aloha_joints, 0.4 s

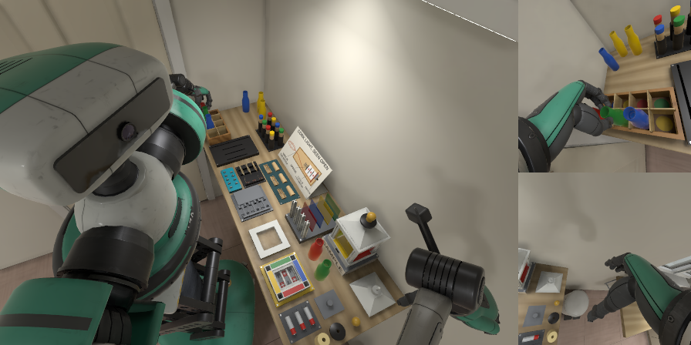R joints 113 40 -103 93 -104 68 -123, 577 -132 384, 0 0 -100, 100 0 0, 96, tips 15 -12 123, 21 106 124, 4 106 125, -13 107 122, -28 104 102. L joints -40 18 88 89 57 -66 -23, -32 743 132, 0 1 -100, -57 -82 -1, 18, tips 15 -30 124, 24 -63 125, 6 -62 125, -10 -43 56, -22 -42 51. Torso joints 362. Base. Camera 254 -248 894, -1 62 -78, 100 3 1
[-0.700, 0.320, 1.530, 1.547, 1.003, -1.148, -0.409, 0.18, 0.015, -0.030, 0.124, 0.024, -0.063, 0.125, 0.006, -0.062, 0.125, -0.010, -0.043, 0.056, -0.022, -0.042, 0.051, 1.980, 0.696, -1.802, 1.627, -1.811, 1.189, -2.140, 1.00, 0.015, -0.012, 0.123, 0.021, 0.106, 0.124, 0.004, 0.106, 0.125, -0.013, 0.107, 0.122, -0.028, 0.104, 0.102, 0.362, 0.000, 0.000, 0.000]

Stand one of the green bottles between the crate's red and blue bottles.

[-0.688, 0.311, 1.516, 1.532, 0.998, -1.126, -0.424, 0.20, 0.015, -0.028, 0.124, 0.024, -0.064, 0.125, 0.006, -0.063, 0.125, -0.011, -0.042, 0.056, -0.021, -0.041, 0.051, 1.980, 0.695, -1.802, 1.627, -1.811, 1.190, -2.140, 1.00, 0.015, -0.012, 0.123, 0.021, 0.106, 0.124, 0.004, 0.106, 0.125, -0.013, 0.107, 0.122, -0.028, 0.104, 0.102, 0.362, 0.000, 0.000, 0.000]
